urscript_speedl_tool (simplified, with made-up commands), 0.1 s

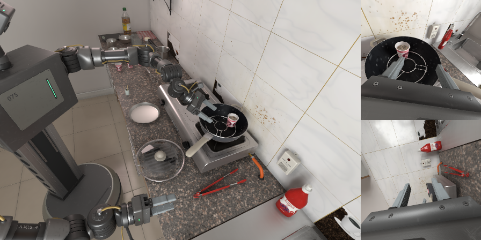R 6 622 247, 95 7 31, -6 100 -4, 55. L 187 608 666, 84 47 -28, -32 1 -95, 83. Camera 866, 4 70 71, 100 -6 0

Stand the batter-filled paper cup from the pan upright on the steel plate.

right: speedl(in_tool([0.000, 0.000, 0.000, 0.00, 0.00, 0.00]), a=5)
right: rq_move(128)
left: speedl(in_tool([0.087, -0.125, 0.163, 0.36, 0.11, -0.28]), a=5)
left: rq_move(64)
